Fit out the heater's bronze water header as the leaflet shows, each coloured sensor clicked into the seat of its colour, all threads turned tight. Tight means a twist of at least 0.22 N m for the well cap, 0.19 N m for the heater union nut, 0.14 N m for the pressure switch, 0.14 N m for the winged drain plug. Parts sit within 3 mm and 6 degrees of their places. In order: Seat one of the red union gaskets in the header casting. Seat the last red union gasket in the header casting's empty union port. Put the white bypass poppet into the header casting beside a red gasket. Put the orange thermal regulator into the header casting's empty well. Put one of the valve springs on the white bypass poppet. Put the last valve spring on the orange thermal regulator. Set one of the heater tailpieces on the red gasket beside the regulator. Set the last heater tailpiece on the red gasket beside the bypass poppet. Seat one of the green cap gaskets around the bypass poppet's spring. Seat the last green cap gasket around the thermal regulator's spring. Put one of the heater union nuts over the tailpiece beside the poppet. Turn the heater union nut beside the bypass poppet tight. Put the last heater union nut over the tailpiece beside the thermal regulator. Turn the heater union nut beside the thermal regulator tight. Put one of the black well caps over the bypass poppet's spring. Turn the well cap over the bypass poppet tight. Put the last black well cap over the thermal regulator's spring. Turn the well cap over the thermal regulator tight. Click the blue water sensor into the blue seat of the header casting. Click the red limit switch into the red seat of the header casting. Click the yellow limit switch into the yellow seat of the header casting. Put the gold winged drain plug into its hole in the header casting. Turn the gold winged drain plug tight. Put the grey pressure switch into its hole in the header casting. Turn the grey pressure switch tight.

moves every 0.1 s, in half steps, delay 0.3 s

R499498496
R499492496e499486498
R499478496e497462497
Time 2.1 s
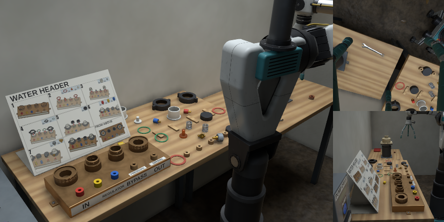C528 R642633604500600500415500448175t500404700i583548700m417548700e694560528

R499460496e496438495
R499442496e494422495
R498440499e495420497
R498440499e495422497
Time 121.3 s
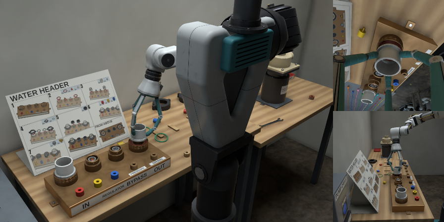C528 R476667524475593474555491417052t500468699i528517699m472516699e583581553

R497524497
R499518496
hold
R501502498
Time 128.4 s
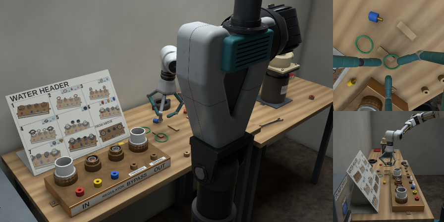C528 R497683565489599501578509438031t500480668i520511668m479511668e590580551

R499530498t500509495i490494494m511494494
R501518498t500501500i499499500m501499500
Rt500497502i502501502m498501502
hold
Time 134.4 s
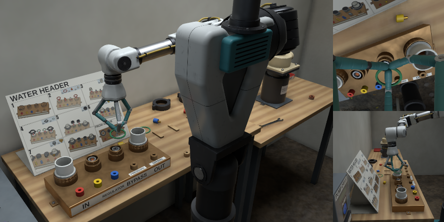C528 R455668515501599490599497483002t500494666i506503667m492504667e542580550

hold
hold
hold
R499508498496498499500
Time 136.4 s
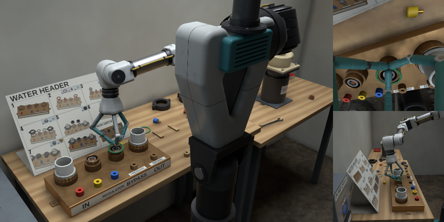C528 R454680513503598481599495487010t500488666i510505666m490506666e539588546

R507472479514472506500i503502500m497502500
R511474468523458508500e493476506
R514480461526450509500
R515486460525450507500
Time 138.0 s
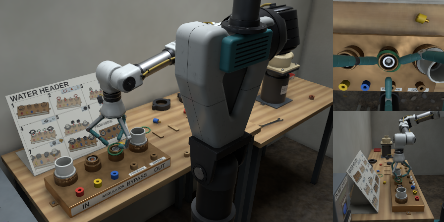C528 R456677507500600500598500521046t500471667i525515667m474515668e536584547

R501538496
R501536496
R503530497i502500503
R503524497
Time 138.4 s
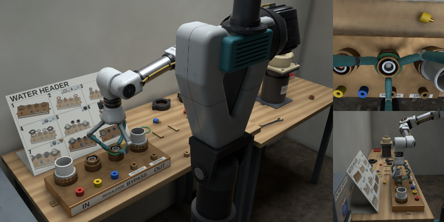C528 R456683508499600501598500521046t500471667i525515666m474515666e536587545

Rt500499502i502500504m500499503
Rm500498504
Rt500499503i502500505
Rm499498505
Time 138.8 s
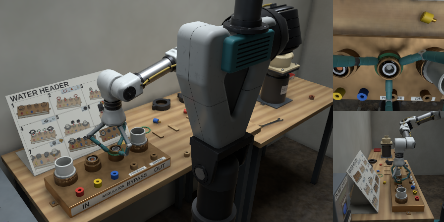C528 R456684507499600500598501521046t500471666i525515665m475516665e536588545

R503514497
R503496497i503499505m499498505
R503470497
R503438497t500499502i503500504
R501412496t500500499
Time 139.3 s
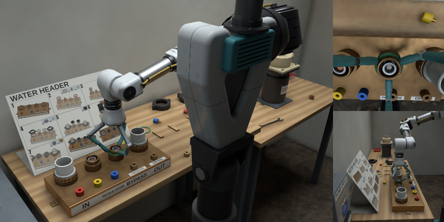C528 R456683507499600500598501521045t500471668i525515667m475515667e536588545

R501398496i498500498m500501498
R501404496i498500497
R501418498m501501498
R501440498
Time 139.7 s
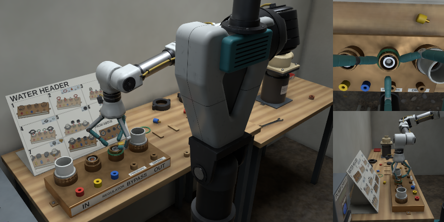C528 R456672507499600500598501521047t500470668i527515670m474514670e536582547

Rm500500499
hold
hold
R499496498
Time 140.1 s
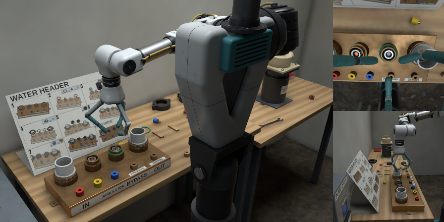C528 R456661507499600500598501521046t500470668i526514668m475515668e537577549

hold
R500498500t500502499i498500499m502499500
R506504515500508500500t500508499i493497499m507496500
R513508536500518500500t500512500i490494500m510494500
R523516564500532500500t500506498i493496497m507496497
R530522589500544500500t500500501i500499500m501500500
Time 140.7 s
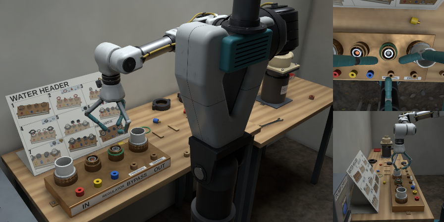C528 R456661508500600500598500521044t500471667i525514667m475514667e537576549

R539530612500554500500t500502501i498499501m502499501
R544534629500562500500t500510496i490494496m510495496
R546536639500566500500t500502500i499500501m501499501e573504514
R549538642502568499500t500503499i496498499m504498499
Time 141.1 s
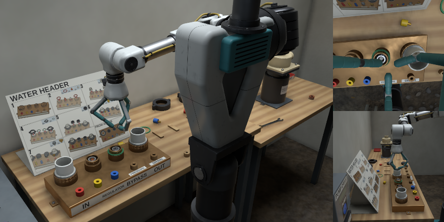C528 R460664518500600500600500503028t500479667i518510666m483510666e546578552

R549538642502568499500t500497503i504502503m496502503
R549538642502568499500
R548540642502568499500t500498501
R547546640502568499500
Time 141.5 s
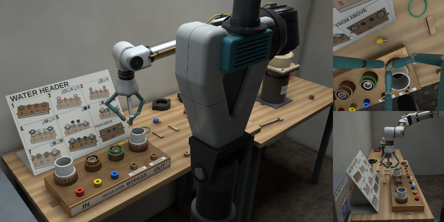C528 R467670541500600500594500467016t500485666i513507666m488507666e557579554

R544554631502564499500
R540560615502560501500
R532566589502550501500
R522568562502536501500e489526491
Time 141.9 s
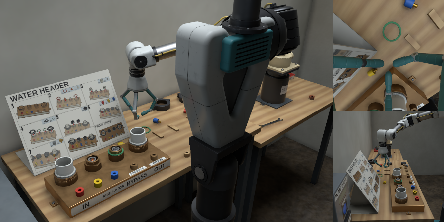C528 R475677564500600500575499434021t500483667i515508667m485508667e563581553

R512564534502522499500
R504554515
R501534502
hold
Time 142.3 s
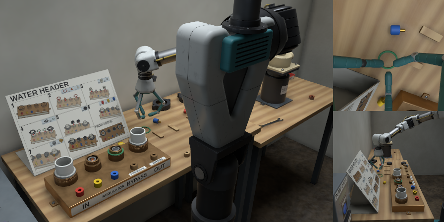C528 R480688579500600500555500416021t500483667i515508667m485508667e562585552

hold
hold
hold
R501508498501500502500
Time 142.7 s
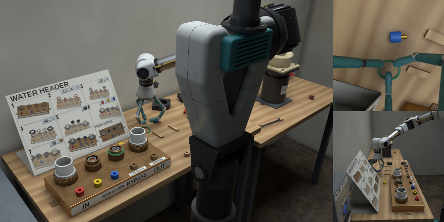C528 R480694581500600500552500415021t500483667i515508667m485508667e561587551

R503520497
R503532497
R501536498
R501534498
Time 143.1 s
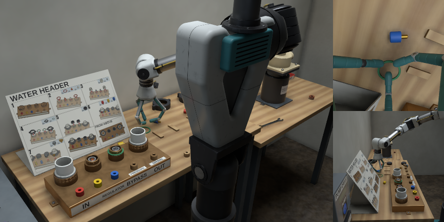C528 R481696581500600500552500415021t500483667i515508667m485508667e561588551

R499526496
R499514498
hold
Rt500499501
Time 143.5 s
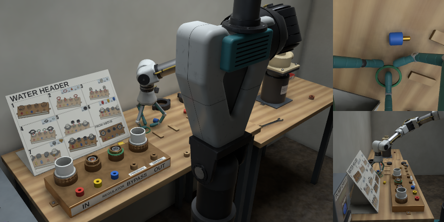C528 R481701581500600500552500415021t500483667i515508667m485508667e560590550

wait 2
Rt500504501i496498500m504498500
hold
Rt500504501i496498500m504498500
Rt500504501i496498500m504497500
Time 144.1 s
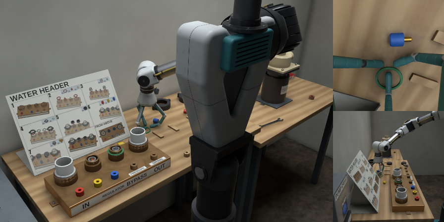C528 R481702581499600501552501415020t500484667i515508667m486508667e559591549

Rt500504501i496498500m504497500
Rt500504501i496498500m504498500
Rt500504501i499500500m500501500
Rt500504501i501500500
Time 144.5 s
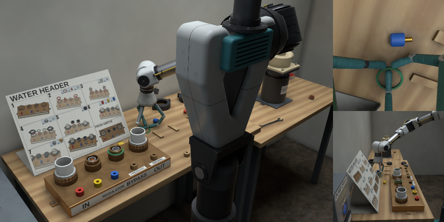C528 R480702581499600501552501415008t500490667i509505667m491505667e559591549

Rt500504501
Rt500500499i497498499m503497499
Rt500501498i494497497m506495497
hold
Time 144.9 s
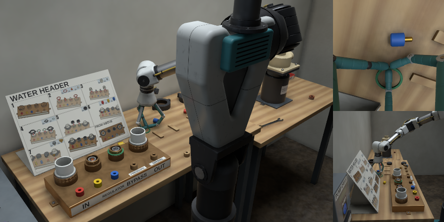C528 R480702581499600501552501415004t500495667i509505668m491506668e559591549

R503500495
R503498495
R503492495
R501484498
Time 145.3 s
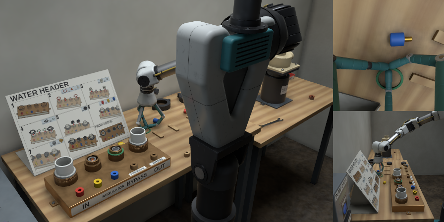C528 R480702581499600500552501415002t500495666i507503667m492505667e559591549

R501466498
R499442498
R501428498
R499424498
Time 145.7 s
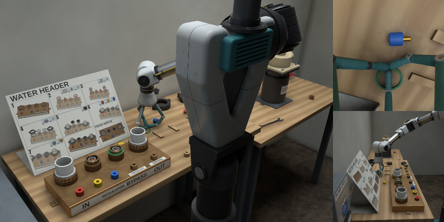C528 R481702580500600500552500415002t500494666i507502667m492505667e560591550

R501440496
R499462498
hold
hold
